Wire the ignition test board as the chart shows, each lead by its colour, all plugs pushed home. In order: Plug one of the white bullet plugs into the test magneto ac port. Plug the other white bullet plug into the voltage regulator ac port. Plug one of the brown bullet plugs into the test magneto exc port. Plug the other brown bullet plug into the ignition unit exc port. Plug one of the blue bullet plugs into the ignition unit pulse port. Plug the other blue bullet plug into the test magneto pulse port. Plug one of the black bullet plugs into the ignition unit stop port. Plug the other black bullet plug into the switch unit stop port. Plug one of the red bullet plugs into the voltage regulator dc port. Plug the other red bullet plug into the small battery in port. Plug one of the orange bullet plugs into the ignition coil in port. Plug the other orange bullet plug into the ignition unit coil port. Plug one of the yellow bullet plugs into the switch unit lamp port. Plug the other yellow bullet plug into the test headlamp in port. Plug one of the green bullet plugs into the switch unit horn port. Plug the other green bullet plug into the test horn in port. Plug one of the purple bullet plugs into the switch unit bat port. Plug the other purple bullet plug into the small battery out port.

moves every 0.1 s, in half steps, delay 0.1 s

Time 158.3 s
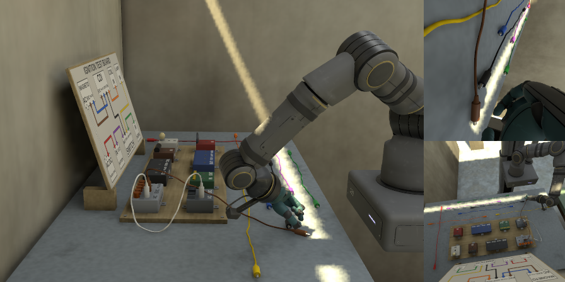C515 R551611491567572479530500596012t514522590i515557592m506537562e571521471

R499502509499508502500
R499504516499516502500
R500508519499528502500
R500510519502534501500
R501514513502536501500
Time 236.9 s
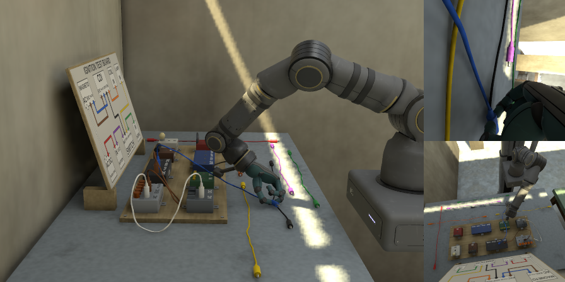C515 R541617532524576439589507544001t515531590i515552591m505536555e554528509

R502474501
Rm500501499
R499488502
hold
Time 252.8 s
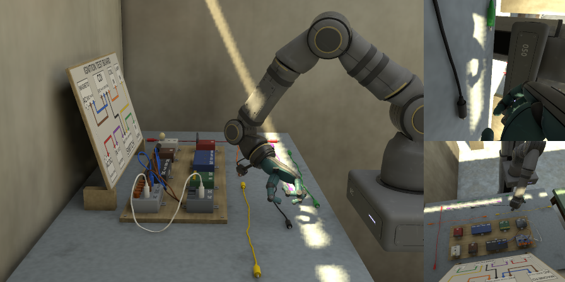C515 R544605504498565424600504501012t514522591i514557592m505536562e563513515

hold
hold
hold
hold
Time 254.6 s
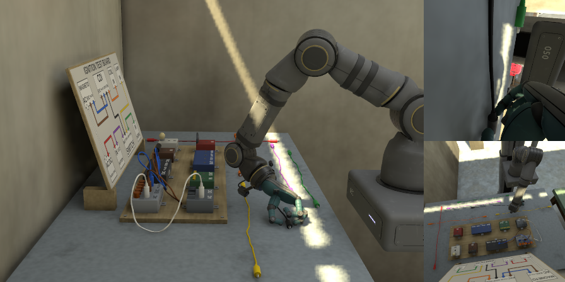C515 R546618504500564423600500500012t514522591i514557592m505536562e557521516

Rt500504500i500495500
R500500500i500495500
Rt500502500i500495500
Rt500502500i501495500
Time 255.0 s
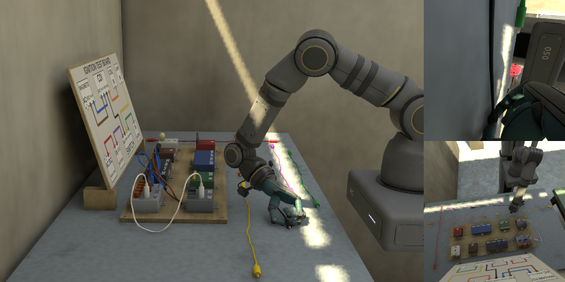C515 R546618504501564423600500501005t514526591i515550592m505536562e557521515

Rt500500499i500498499
Rt501505497i501494496m500500498
Rt501511494i502489493m500500497
Rt501509496i502492495
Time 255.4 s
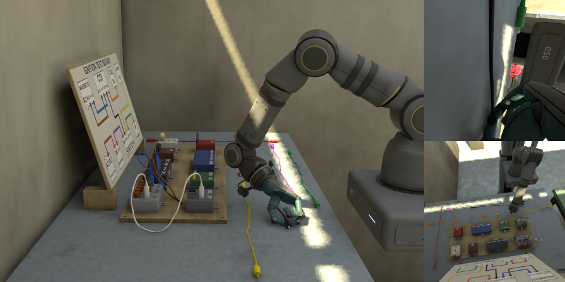C515 R546618504501564423600500501003t515527590i515548591m506536561e557521515

Rt500505498i501495497m500500497
hold
Rm500500497
Rt501507498i501493497
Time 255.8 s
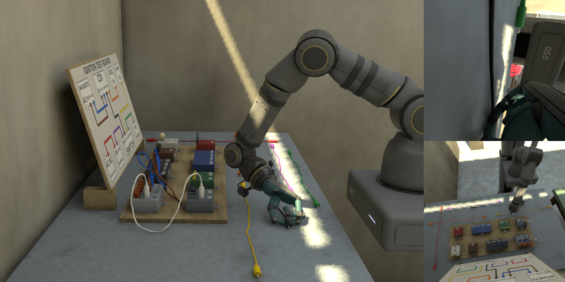C515 R546618504501564423600500501003t515527590i515548591m506537558e557521515

hold
Rm500500497
hold
hold
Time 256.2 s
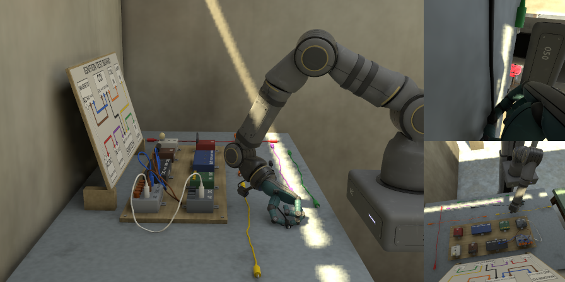C515 R546618504501564423600500501003t515527590i515548592m506537555e557521515

hold
Rt501507497i502492496m500501499
R500498500
R500496500
R500494500t501509496i501491495
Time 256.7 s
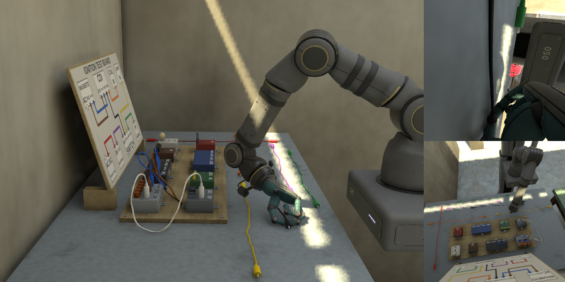C515 R546618504501564423600500501003t515527590i516548592m506537553e557521515

R500490500t501508496i500492495
R500484500t501507497i500493496
R500478500
R499474502
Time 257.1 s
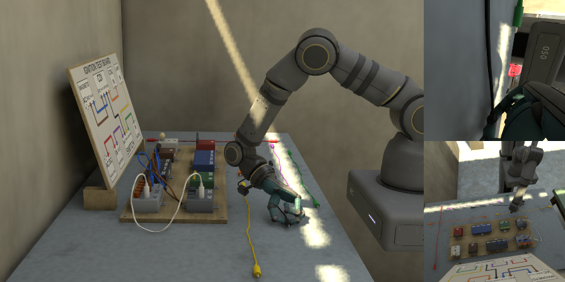C515 R546617504501564423600500501004t515527590i515548592m506538553e558520515

R499474502
R499480502
hold
R500494500
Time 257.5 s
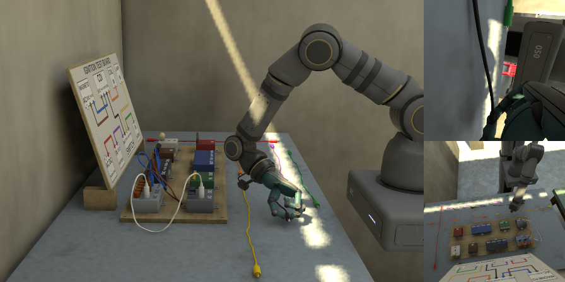C515 R546613504501564423600500501004t515527590i515548592m506538553e559518515

hold
hold
R500510500
R500520500
R500528500
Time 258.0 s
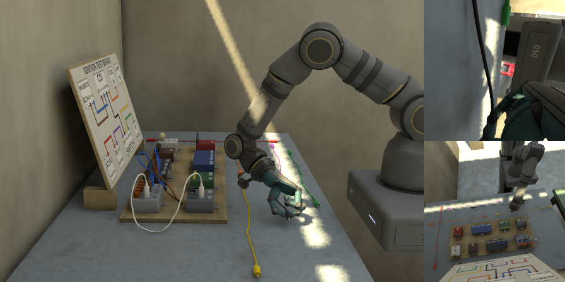C515 R546613504501564423600500501004t515527590i515548592m506538553e559517515

R499526502
R499520502
R499514502
hold
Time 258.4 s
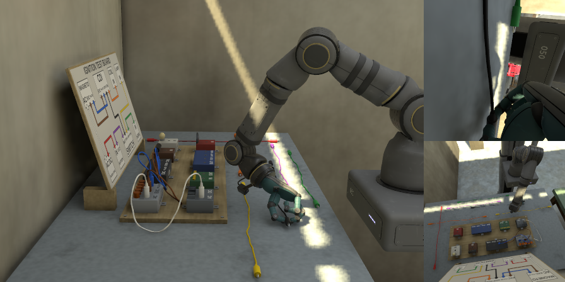C515 R546616504501564423600500501004t515527590i515548592m506538553e558520515

hold
hold
hold
Rt500506498i501494497
Rt500502499i500498499
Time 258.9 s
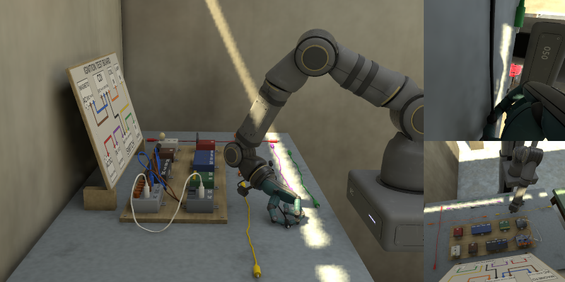C515 R546618504501564423600500501004t515527590i515548592m506538553e557521515

Rt500499500i500501500
Rt500498500
Rt500498500i500502500
Rt500497500i500503500
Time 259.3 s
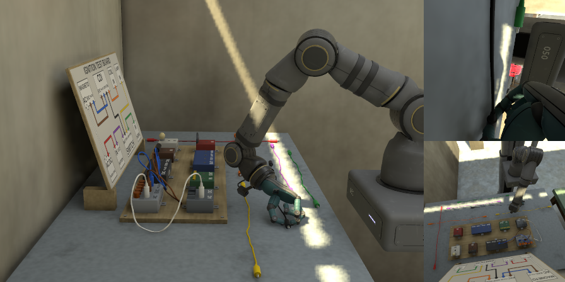C515 R546618504501564423600500501005t515525591i515549592m506538553e557521515

Rt500495500i499507499m500500501
Rt499497500m500499505
Rt499499500m500499506
Rt500501500m500499506
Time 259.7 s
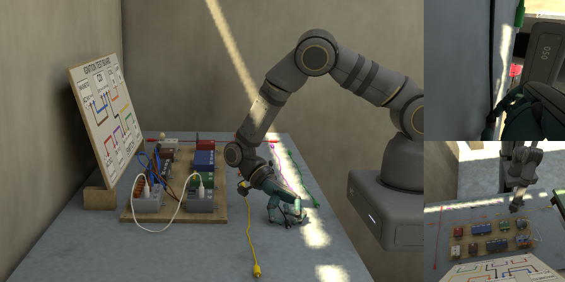C515 R546618504501564423600500501013t515521591i515555591m506537555e557521515

Rt500501500m500500504
Rm500500503
hold
hold
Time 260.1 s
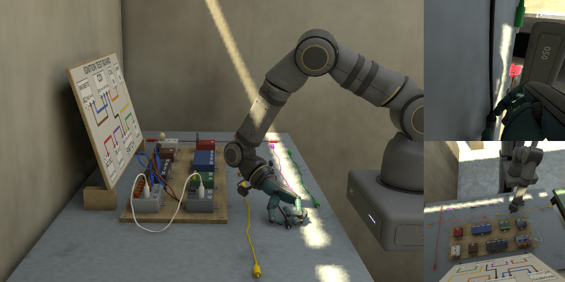C515 R546618504501564423600500501012t514522591i514556591m506536561e557521515

R500498500
R500492500
R500482500
R502474501
R502468501
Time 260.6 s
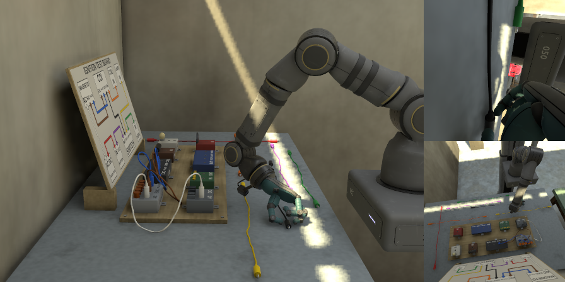C515 R546617504501564423600500501012t514522591i514556591m506536562e558520515

R500468500
R500472500
R500480500
hold
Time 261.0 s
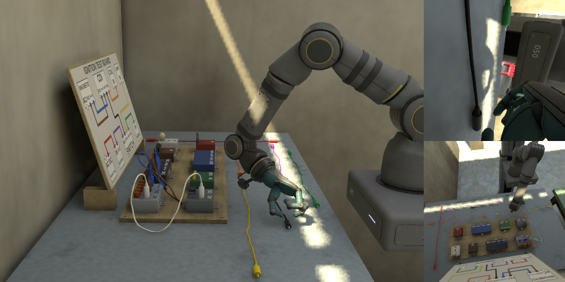C515 R546613504501564423600500501012t514522591i514556591m506536562e560517515

hold
R499498502
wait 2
R497510501500502500500
R498518499500504500500
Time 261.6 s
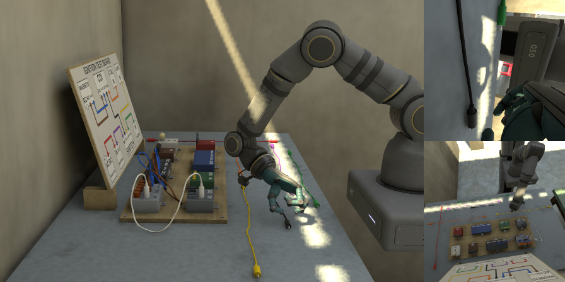C515 R546611504501564423600500501012t514522591i514556591m506536562e560516515

R497528498
R498530499499506502500
R497528501
R499524502
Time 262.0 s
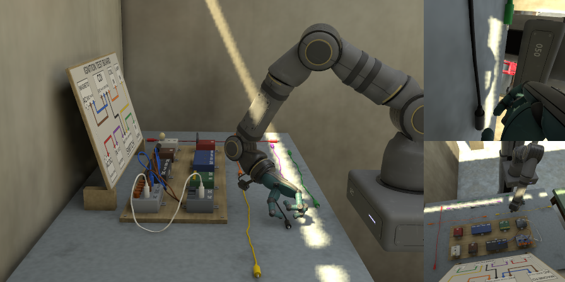C515 R545614503500564423600500499012t514522591i514556591m506536562e559519515

R499518502
R499512502
hold
R500504500
